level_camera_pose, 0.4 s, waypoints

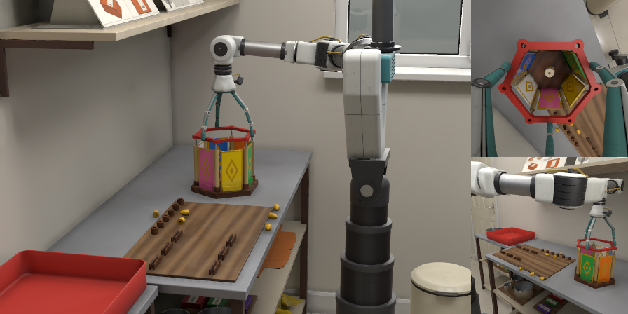R -45 594 2453, 0 100 0, 27 0 -96, 175, tips 0 -96 198, 84 49 198, -85 50 198. Base. Camera 793, 0 27 96, 100 1 0
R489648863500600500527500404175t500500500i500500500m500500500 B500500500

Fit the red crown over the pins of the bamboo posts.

R489650864499600501527501404167t500521505i469484508m531484508
